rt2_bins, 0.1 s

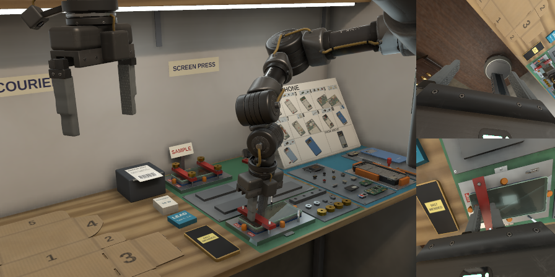R 461 -106 895, 13 -8 -99, -50 -86 0, 21. L 516 367 1258, 0 0 -100, 0 -100 0, 110. Base. Camera 133 802 1391, 43 -85 -29, -90 -44 -3

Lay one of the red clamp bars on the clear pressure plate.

0 128 128 128 128 128 128 182 128 128 128 128 128 128 0 128 128 128
